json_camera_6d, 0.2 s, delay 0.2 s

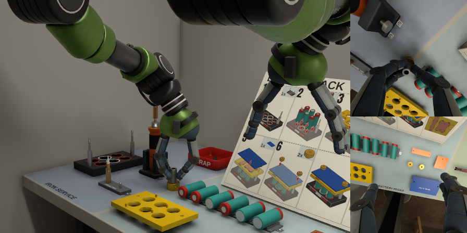R 192 32 745, 1 97 24, 87 11 -48, 126, tips 0 -75 146, 12 74 147, -12 74 147. L -1 130 1069, -9 97 21, 98 13 -18, 5, tips 0 12 145, 12 -10 147, -12 -11 146. Base. Camera 1178, 1 -98 -20
{"right": {"position": [0.192, 0.032, 0.745], "rotation": [0.496, -0.212, 0.842, 0.868, 0.105, -0.485], "gripper": 0.126, "thumb": [0.000, -0.075, 0.146], "index": [0.012, 0.074, 0.147], "middle": [-0.012, 0.074, 0.147]}, "left": {"position": [-0.001, 0.130, 1.069], "rotation": [0.198, -0.192, 0.961, 0.976, 0.130, -0.175], "gripper": 0.005, "thumb": [0.000, 0.012, 0.145], "index": [0.012, -0.010, 0.147], "middle": [-0.012, -0.011, 0.146]}, "base": [0.000, 0.000, 0.000]}

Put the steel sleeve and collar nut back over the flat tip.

{"right": {"position": [0.192, 0.032, 0.745], "rotation": [0.496, -0.213, 0.842, 0.868, 0.106, -0.485], "gripper": 0.126, "thumb": [0.000, -0.075, 0.146], "index": [0.012, 0.074, 0.147], "middle": [-0.012, 0.074, 0.147]}, "left": {"position": [-0.002, 0.101, 1.067], "rotation": [0.189, -0.191, 0.963, 0.978, 0.128, -0.167], "gripper": 0.000, "thumb": [0.000, 0.004, 0.141], "index": [0.012, -0.004, 0.144], "middle": [-0.012, -0.004, 0.144]}, "base": [0.000, 0.000, 0.000]}
